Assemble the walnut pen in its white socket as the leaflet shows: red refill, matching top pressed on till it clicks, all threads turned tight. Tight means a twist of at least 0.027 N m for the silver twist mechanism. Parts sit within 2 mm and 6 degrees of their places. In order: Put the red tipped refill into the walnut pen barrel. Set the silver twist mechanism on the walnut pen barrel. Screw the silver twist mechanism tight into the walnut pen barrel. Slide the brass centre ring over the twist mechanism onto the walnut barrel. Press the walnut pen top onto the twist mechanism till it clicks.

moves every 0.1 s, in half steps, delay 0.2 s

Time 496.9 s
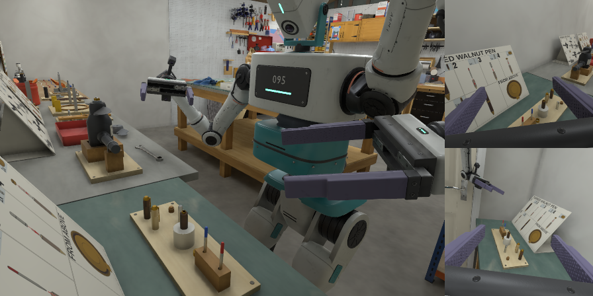C519 R462531451519512403403490480128e493581535 L522532335403518519517486598128e572457361

hold
R500494500 L500494500
R500480500e500482500 L500482500e500482500
R500464500e500464500 L500464500e500464500
R500454500e498454500 L500452500e500454502
R500452500e494454501 L500450500e501454506
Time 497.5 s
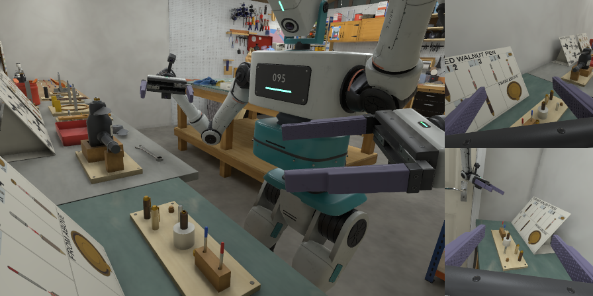C519 R462527451519512403403490480128e493577535 L522527335403518519517486598128e572453361

R500454500e496456501 L500454500e501456504
R500458500e500458500 L500460500e500460500
R500464500e504462499 L500464500e499462496
R500476500e510470498 L500478500e498472490
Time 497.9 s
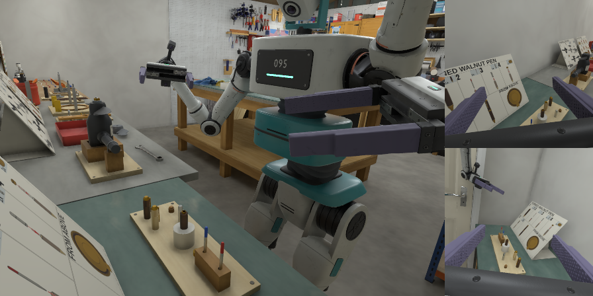C519 R462517451519512403403490479128e492567535 L522517335403518519517486598128e572443362

R500492500
L500500500
hold
hold
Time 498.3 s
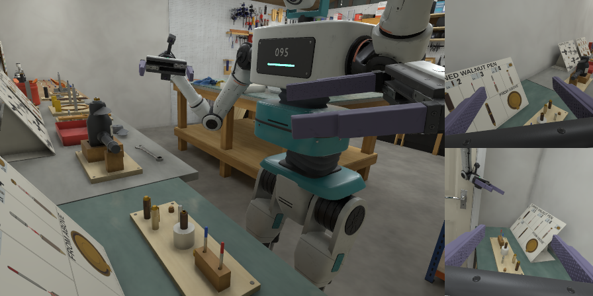C519 R462514451519512403403490479128e494563535 L522515335403518519517486598128e571440360

hold
L500500502 B501500501
R500500498 L501500506 B503500503
R501500496500498500500 L504500509500502500500 B507500506
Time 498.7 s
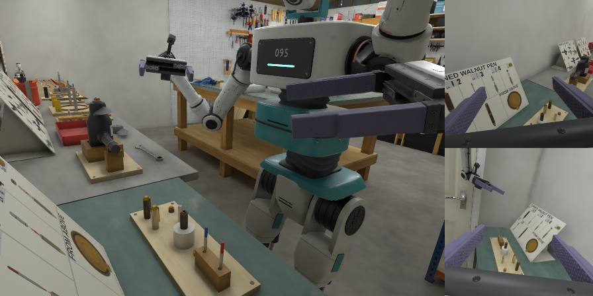C519 R462514451519512403403490479128e493563535 L522514335403518519517486598128e571440361

R500500492 L509500512 B510500509
R500500490500498500500 L509500514500502500500 B512500511
R500500492500498500500 L508500517500504500500 B512500512
R501500496 L504500518 B511500511
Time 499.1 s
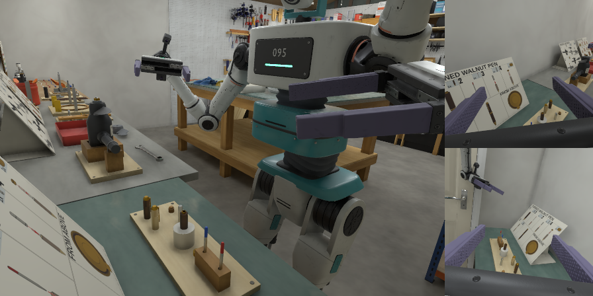C519 R459514446522512403403490476128e489563532 L523514335403518518515486598128e571440360

R500500500 L499500515500504500500 B508500508
R499500504 L494500510 B505500504
R500500510500502500500 L489500507500504500500
R500500510500504500500 L489500505
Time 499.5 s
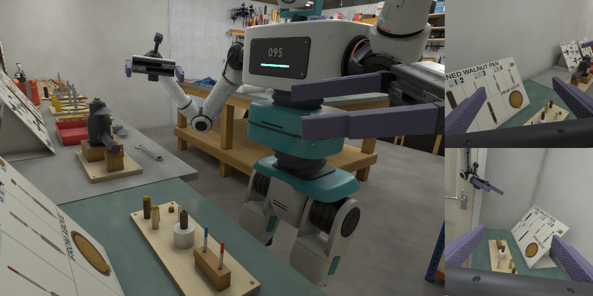C519 R456514439526512404404490473128e482563526 L523514334403518518515486598128e570439358

R499500506
L498500500
L498500500
R500500502
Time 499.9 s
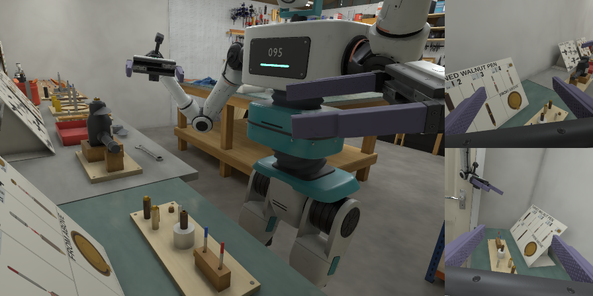C519 R456514441524512404404490475128e483563527 L522514335403518519517486598128e569439358

hold
L498500500
L498500500
hold
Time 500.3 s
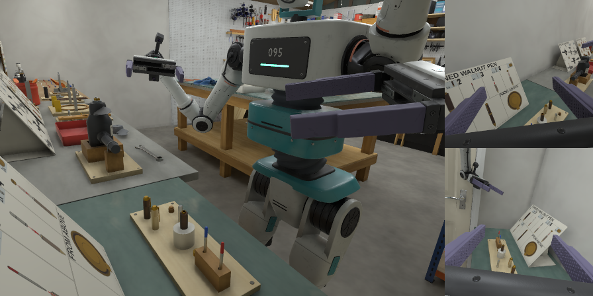C519 R456514441524512404404490475128e483563527 L522514335403518519516486598128e569439358

R503502493500500500486
R510508479502500500500
R520518461506500501472
R529528440511500502500
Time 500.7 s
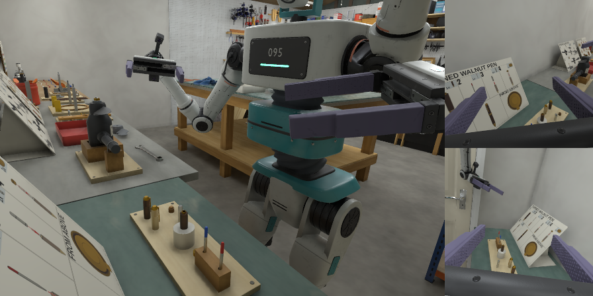C519 R457514440524512404404490475128e484563527 L521514335403518519516486598128e569439358

R536534424513500501483
R540540415513500501500e491506471
R543542410513500501486e489508463
R543544410513500501500e486506458
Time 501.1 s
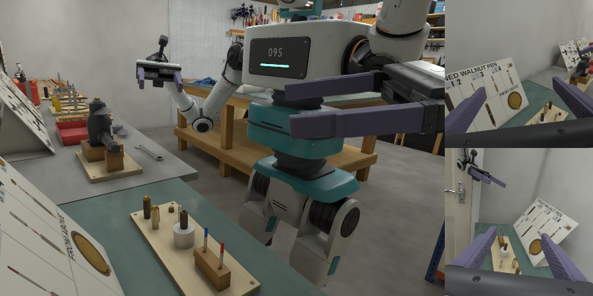C519 R464522423525521405404492473086e482564523 L521514335403518519516486598128e569439358

R543544412515500501486e485506452
R543546412515500501500
R543546410513500501487
R541548410513500501500
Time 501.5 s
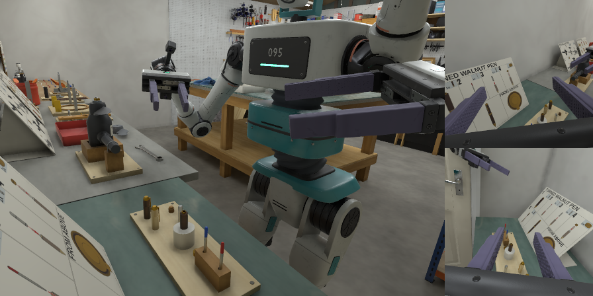C519 R473530406525530408404494472058e480565515 L521514335403518519516486598128e569439358

R541548412515500501486
R541550412515500501500
R541552412513500501500
R541552412513500501500
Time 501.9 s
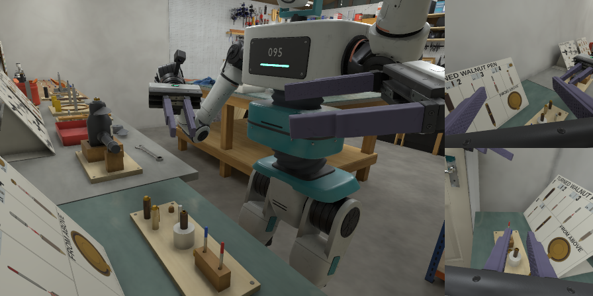C519 R484542384525540412404496471031e479567497 L521514335403518519516486598128e569439358

R539552413515500501500e530506417
R539552413515502501500e549508410
R540552417513502501497e566508413
R536548426513500501500e555500428
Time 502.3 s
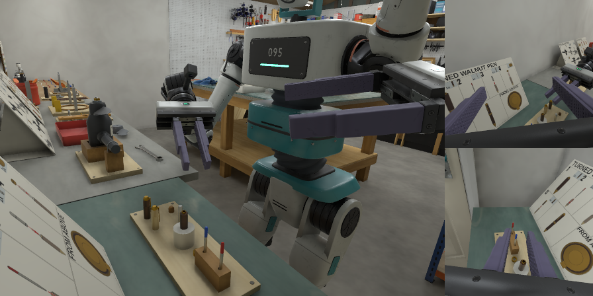C519 R493553365525549416405498470031e485568479 L521515335403518519516486598128e569439358

R529540438510500500500
R521530456506500501500
R511518475
R504510491502500501500
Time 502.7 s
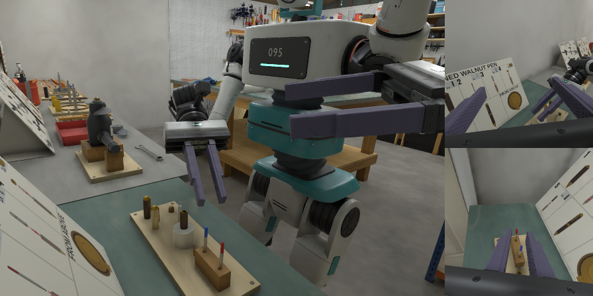C519 R499561352525554420405500470028e493567467 L521514335403518519516486598128e569439358

R501502498
hold
hold
hold
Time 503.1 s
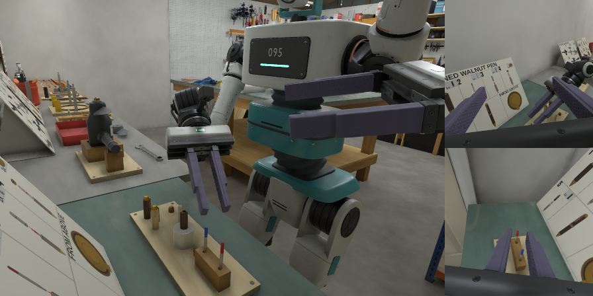C519 R500562351525555421405500470028e494567466 L521514335403518519517486598128e569439358

hold
R501506494
R504512489
R505518485
R506522480
R505524476
R507524476
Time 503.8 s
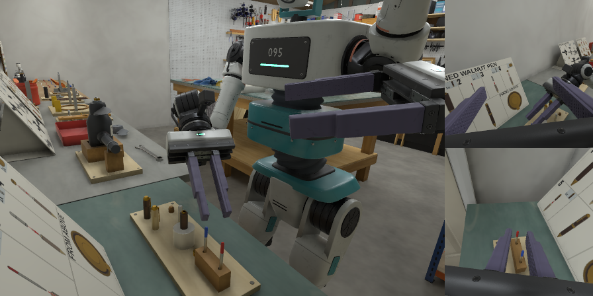C519 R501565348525555421405500470028e495566465 L521514335403518519516486598128e569439358

R507522478
R507520478
R505518478
R506516480
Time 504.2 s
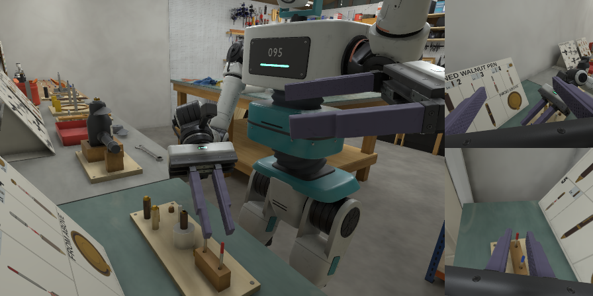C519 R502571343525556421405500470028e497566463 L521514335403518519516486598128e569439358

R505512485
R504508491
R501504496
R500502498
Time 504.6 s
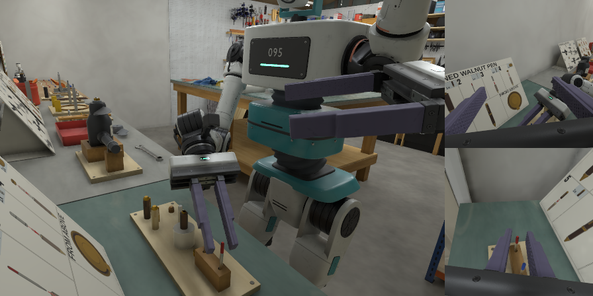C519 R503573339525556421405500470028e498565461 L521514335403518519516486598128e569439358

hold
R500500500500500500473
hold
hold
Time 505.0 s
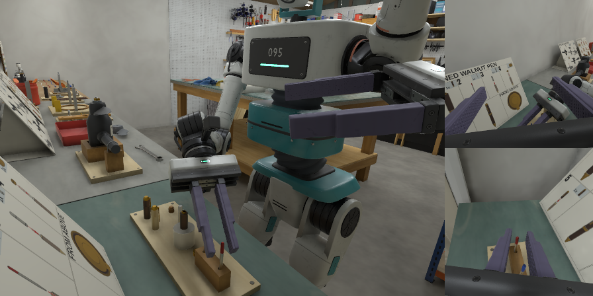C519 R503574339525555421405500470028e498565461 L521514335403518519517486598128e569439358

hold
hold
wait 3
R500482500
R500464500
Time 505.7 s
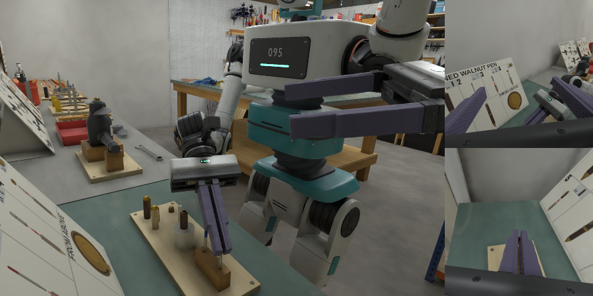C519 R503574339525555421405500470005e498565461 L521514335403518519517486598128e569439358

R500442500e484484483
R499430502500498500500e478478478
R494424510e477476479
R488426517500496498500
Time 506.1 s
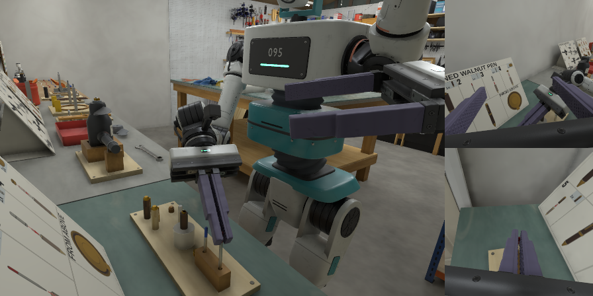C519 R503565339525555421405500470005e496562457 L521514335403518519517486598128e569439358

R477434534500494500500
R463448554500494500500
R451474571500494500500
R445498583500492500500
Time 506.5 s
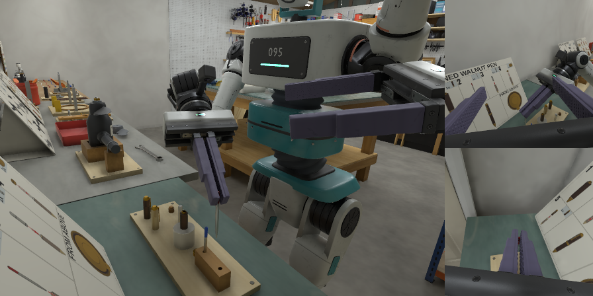C519 R500550344528555421406500467005e489559457 L521514335403518519517486598128e569439358

R449514580502492500500
R456522568502494500500
R471528544500494500500
R485528522
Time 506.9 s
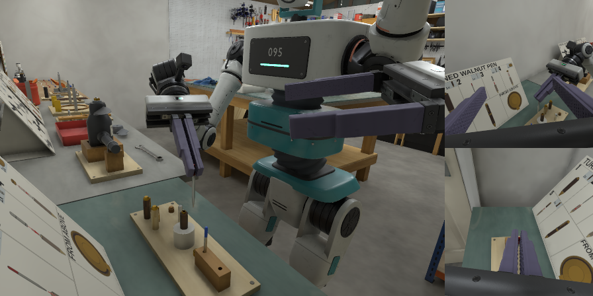C519 R489548359531555423407500463005e485562465 L521514335403518519517486598128e569439358

R496518507
hold
hold
hold
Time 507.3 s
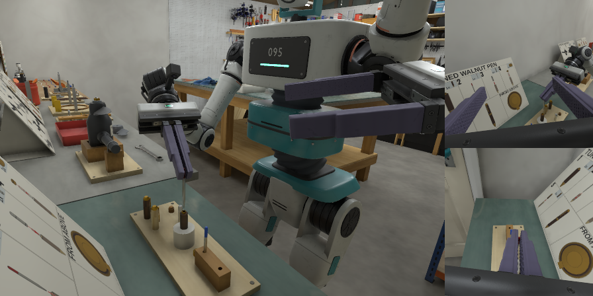C519 R485554365533555423408500460005e484564472 L521514335403518519517486598128e569439358

R500508500
R500514498
R500516498500500498500
R500518500
R498522500
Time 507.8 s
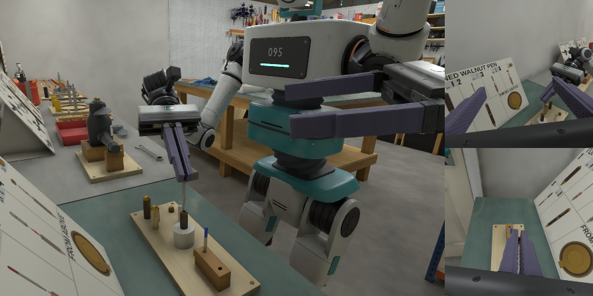C519 R485555365533555423408500460005e484565472 L521514335403518519517486598128e569439358

R500528500
R500538500e504510518
R500544500
R500540502
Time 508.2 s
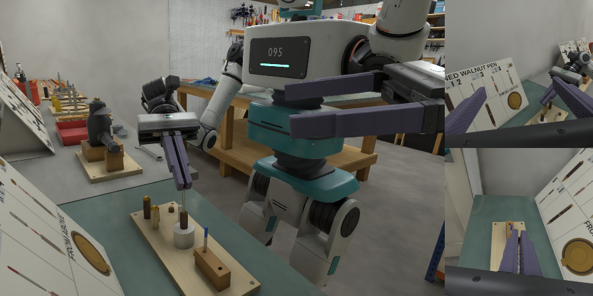C519 R485561365533555423408500460005e486567475 L521514335403518519517486598128e569439358

R500532502
R500522500
R500516500
R500510500
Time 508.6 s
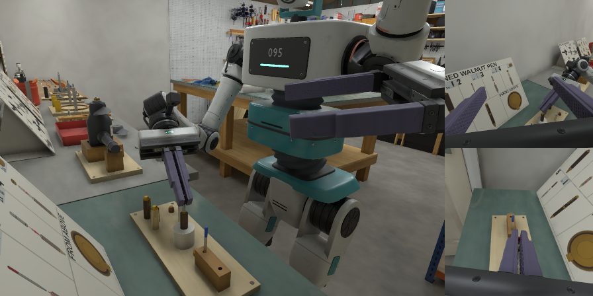C519 R485568365533555423408500460005e488569478 L521514335403518519517486598128e569439358

hold
hold
hold
R500498500500500500521
